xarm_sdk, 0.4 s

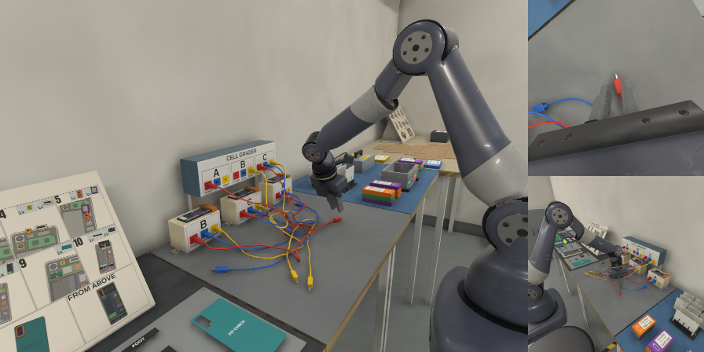R 484 -161 53, -12 -40 -91, -95 30 -1, 18. Base. Camera 141 654 410, 59 -76 -28, -80 -60 -4
arm.set_servo_cartesian([483.6, -160.5, 53.4, -179.5, -24.8, -107.6])
arm.set_gripper_position(137)
base.move(0.0, 0.0, 0.0)

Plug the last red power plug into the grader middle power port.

arm.set_servo_cartesian([482.6, -161.1, 15.6, -179.5, -24.8, -108.4])
base.move(-0.1, 0.0, 0.0)
